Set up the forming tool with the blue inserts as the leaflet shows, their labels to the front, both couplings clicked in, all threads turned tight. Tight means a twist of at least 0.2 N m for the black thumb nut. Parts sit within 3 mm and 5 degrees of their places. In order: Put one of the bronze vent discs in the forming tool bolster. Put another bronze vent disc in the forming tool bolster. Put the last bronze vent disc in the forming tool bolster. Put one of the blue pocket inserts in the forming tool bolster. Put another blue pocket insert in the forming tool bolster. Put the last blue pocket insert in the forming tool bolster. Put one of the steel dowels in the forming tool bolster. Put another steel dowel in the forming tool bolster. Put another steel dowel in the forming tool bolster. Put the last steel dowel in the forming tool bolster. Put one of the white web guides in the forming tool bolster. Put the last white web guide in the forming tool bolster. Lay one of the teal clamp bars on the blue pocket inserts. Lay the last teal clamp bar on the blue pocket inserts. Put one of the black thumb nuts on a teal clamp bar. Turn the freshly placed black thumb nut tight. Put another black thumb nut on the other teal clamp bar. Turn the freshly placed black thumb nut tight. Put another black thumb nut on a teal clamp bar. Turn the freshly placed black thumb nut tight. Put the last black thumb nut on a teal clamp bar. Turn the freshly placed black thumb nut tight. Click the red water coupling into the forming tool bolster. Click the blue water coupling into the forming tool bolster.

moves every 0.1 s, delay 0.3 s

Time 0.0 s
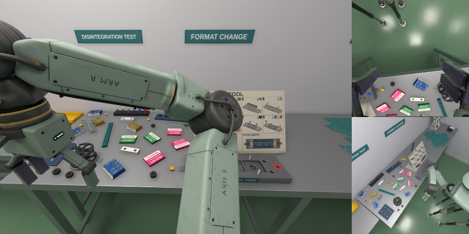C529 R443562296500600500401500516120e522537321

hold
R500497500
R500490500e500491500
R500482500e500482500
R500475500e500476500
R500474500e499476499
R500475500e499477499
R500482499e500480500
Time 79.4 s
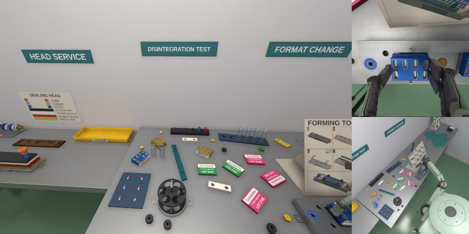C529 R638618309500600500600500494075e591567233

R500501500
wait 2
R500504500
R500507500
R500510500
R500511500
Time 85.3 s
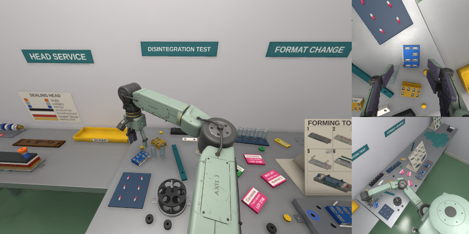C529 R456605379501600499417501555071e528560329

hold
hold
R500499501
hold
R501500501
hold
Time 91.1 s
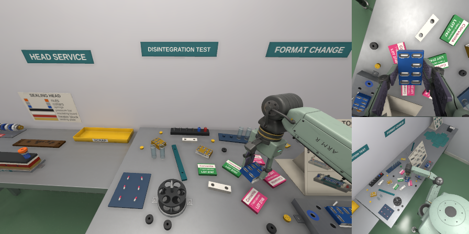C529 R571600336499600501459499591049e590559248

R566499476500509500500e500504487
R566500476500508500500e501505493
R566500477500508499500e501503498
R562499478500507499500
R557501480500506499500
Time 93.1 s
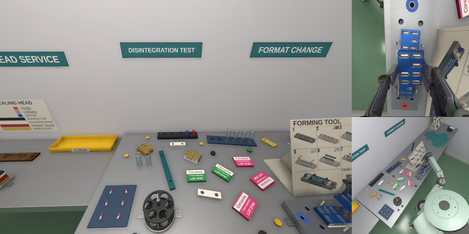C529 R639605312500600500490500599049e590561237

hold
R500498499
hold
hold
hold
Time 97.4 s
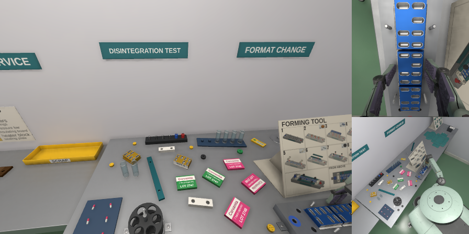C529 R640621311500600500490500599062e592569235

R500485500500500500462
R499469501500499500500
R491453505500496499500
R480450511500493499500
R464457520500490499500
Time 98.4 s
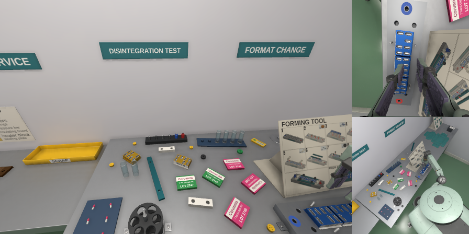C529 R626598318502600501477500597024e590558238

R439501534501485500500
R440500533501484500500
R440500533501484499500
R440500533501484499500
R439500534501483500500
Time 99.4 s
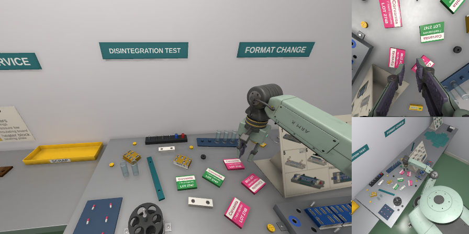C529 R568597350504600503432500574024e586554264

R441501533502483500500
R440500533502483500500
R441500532501484500500
R441500533502484500500
R441500533502484500500
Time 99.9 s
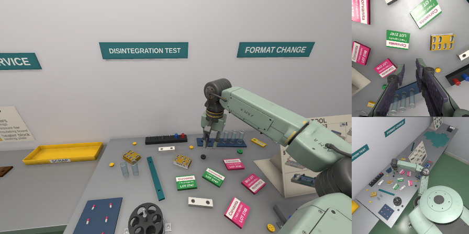C529 R534597369504600507412500547024e576553288

R440500533502485500500
R441500533502486500500
R441500533502486500500
R440500533502487500500
R440501533502488500500
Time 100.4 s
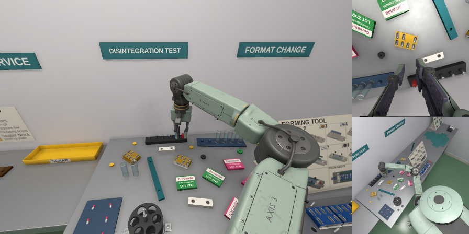C529 R503597386502600509402500521024e557553311

R443503532502489500500
R448507529502490501500
R462513522502493500500
R477516515501495500500
R491512508
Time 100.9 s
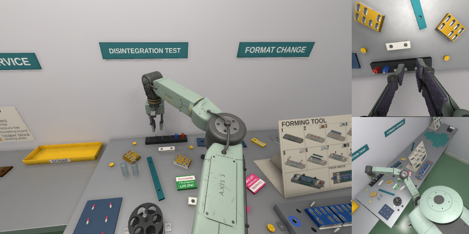C529 R473597402500599511400500498024e529555327

R497505503
hold
hold
hold
hold
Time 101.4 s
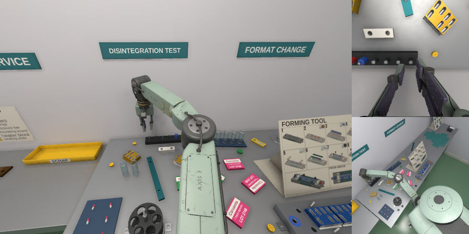C529 R461603409499599512400500490024e515559331

R499512510
R498524518
R498536516
R499537507
R500533501501500500500
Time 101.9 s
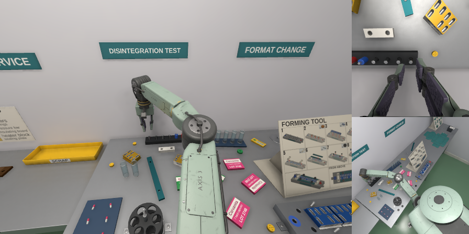C529 R461604410499599512400500490024e515560332

R500525500
R500517500
R500510500
R500505500
R500503500
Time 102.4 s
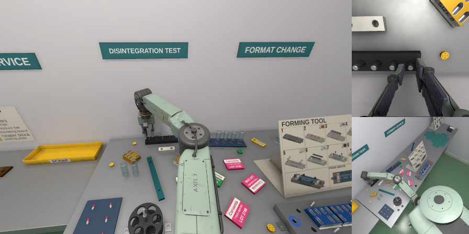C529 R461620414499599512400500490024e514568333

hold
R500500499500500500475
hold
R500500500
hold
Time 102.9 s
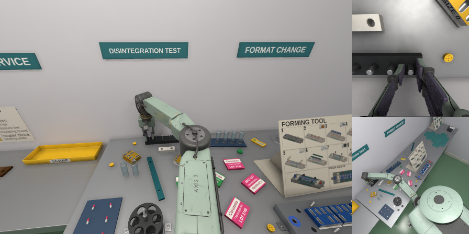C529 R461623414499599512400500490024e514569333

hold
hold
hold
hold
hold
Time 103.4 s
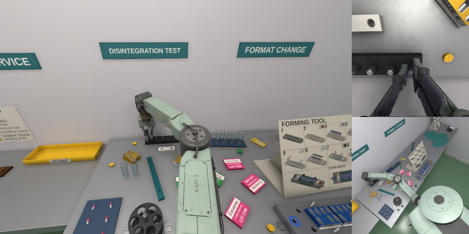C529 R461623414499599512400500490010e514569333

hold
R500485497
R502469492
R507453485500501500500
R516451478500503500500
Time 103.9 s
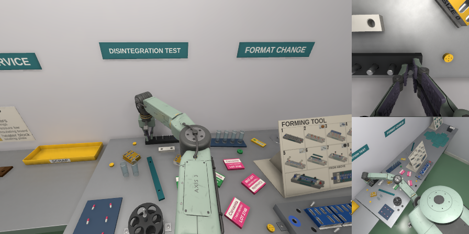C529 R461623414499599512400500490009e514569333

R532464469500505500500
R547482462499507500500
R556493458499508500500
R558498457498509500500
R557500456498509500500
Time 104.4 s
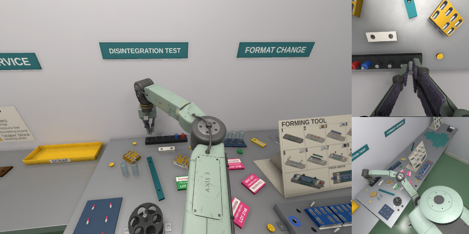C529 R467604405500599514400500494009e525559329

R557501457499510500500
R557501458499510500500
R558500457499511500500
R556500458499511500500
R557500458499512500500
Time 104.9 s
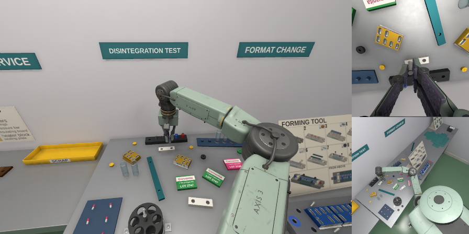C529 R495603384501599513400500509009e557555312

R557500457499512500500
R558501456499512500500
R556501458499511500500e525502441
R557501458499512500500
R557500458499512500500
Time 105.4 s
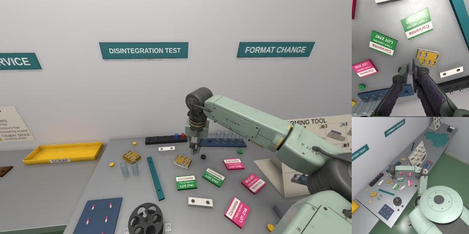C529 R521602364504599513403500526009e579555285

R558500456499512500500
R556500458499511500500
R557500457499510500500
R556500458499510500500
R556500458500510500500
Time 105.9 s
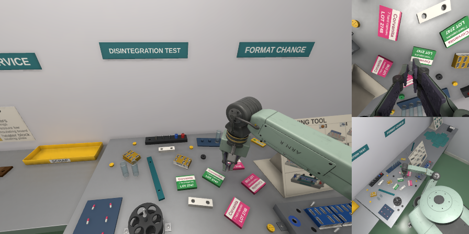C529 R553603341506599512412500547009e589558254

R557500458500510500500
R556500458500509499500
R555500459499508499500
R551500462499507500500
R541500469499505500500
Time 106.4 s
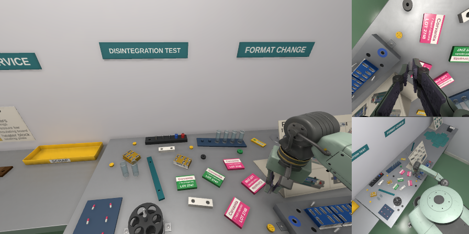C529 R581603319507599510421499562009e589564226

R529500478500503499500
R516500489
hold
hold
hold
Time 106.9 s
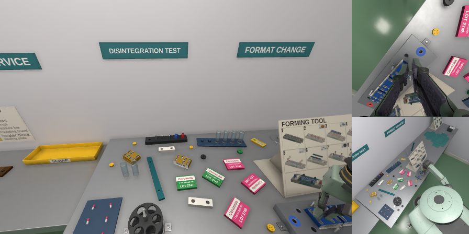C529 R604603301508599509428499570009e585568211

hold
hold
R500513500
R500526499
R500531499
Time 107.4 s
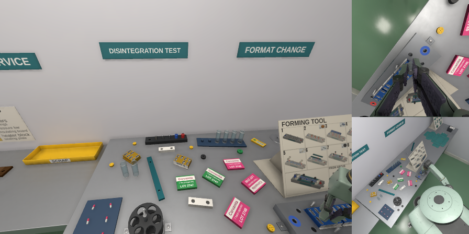C529 R606603301509599509428500570009e585568210

R500525500
R500517501
R500512500
R500507500
R500506500
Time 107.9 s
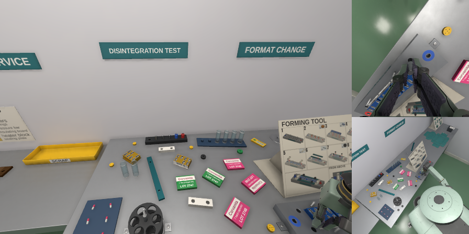C529 R606614301509599509428500570009e585573209

R500504500
hold
hold
R500504500
R500508500
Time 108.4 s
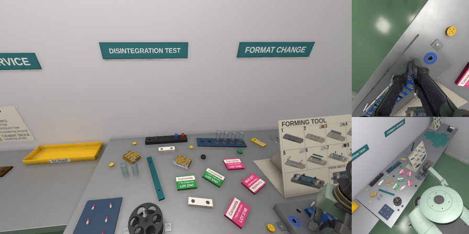C529 R606617301509599509428500570009e585576208

R500513500
R500516500
R500516500
R500518500499500501500
R500518500
R500516500
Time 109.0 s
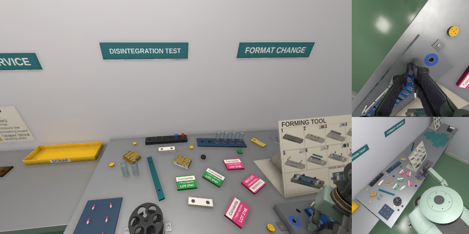C529 R606620301509599510428500570009e586577208

hold
hold
R500508500
R500502500499500501510
R500500500
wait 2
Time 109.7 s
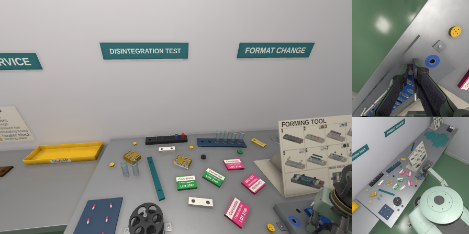C529 R606621301509599509429500570009e586578208

hold
hold
R498486498500500500505
R494471497
R485459506500498500500
R476460519500495500500
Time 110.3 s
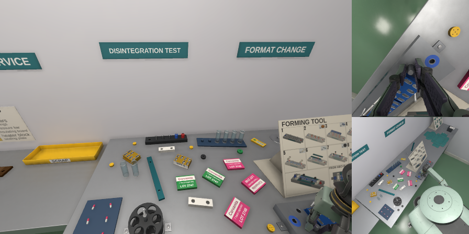C529 R606621300509599509429500570019e585577208

R469470537500493500500
R466484549500493500500
R464494557500492500500
R464499558500491500500
R465500557500491500500
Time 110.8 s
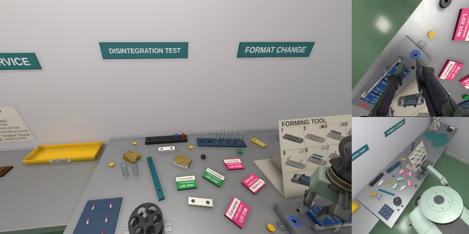C529 R597604307508599509425500566024e587567214

R465500557500490500500
R463501557501490501500
R460501555501490500500
R457500553501489500500
R455500550501489500500
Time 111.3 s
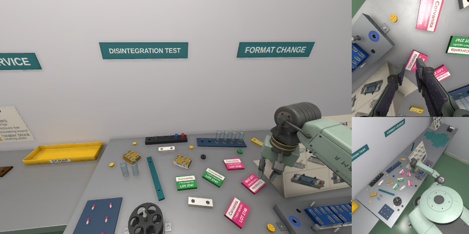C529 R581602333507599509417501555024e591562244

R452500548501489500500
R449501545501489500500
R447500542501488500500
R444500540501488500500
R443500536501489500500
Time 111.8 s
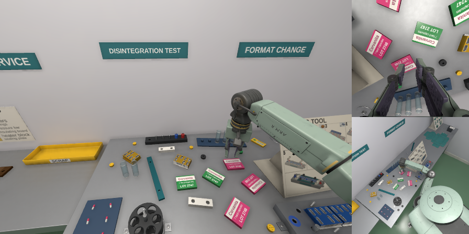C529 R557603362505599511407500537024e586560273

R441500534501490500500
R442500531500490500500
R440500530500490500500
R439500529501490500500
R440500529501490500500
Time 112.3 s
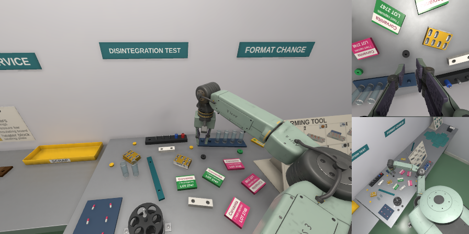C529 R528603382503599512402500518024e572559299

R441500529501491501500
R440500529501492501500
R442501528501493500500
R448500526501494500500
R457500522501495500500
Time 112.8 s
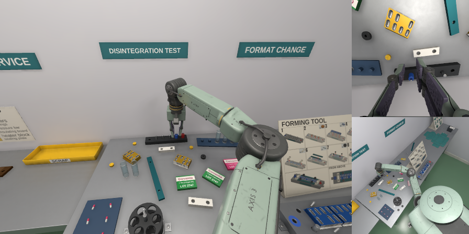C529 R497603397500599511400500501024e549559319

R469500516501497500500
R485500508
R496500503
hold
hold
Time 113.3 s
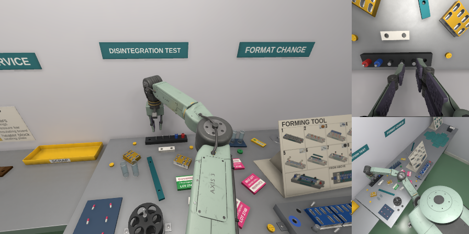C529 R473603409499599512400500491024e524560329

R499512509
R497524517
R497536515
R499537507
R501532500
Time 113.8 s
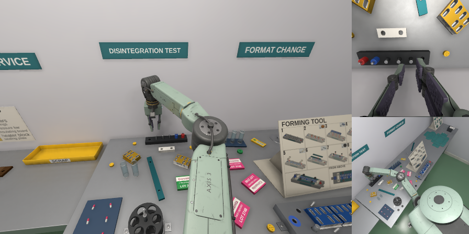C529 R471603410499599512400500491024e522560330

R500524499
R499517500
R500510500
R501505500
R501503500
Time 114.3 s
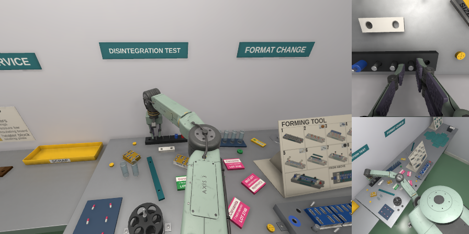C529 R471620414499599512400500491024e521569332

hold
hold
R500500500500500500476
hold
hold
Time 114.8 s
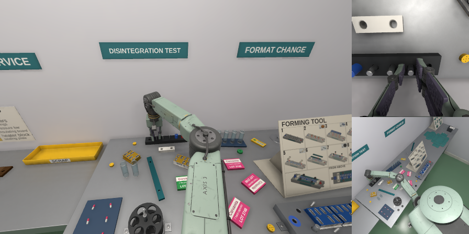C529 R471623414499599512400500491024e522570332

hold
hold
hold
hold
hold
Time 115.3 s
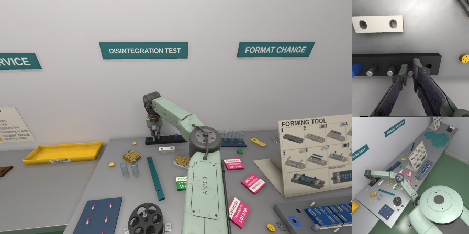C529 R471623414499599512400500491010e522570332

hold
hold
R500485497
R501469493
R507454485500502500500
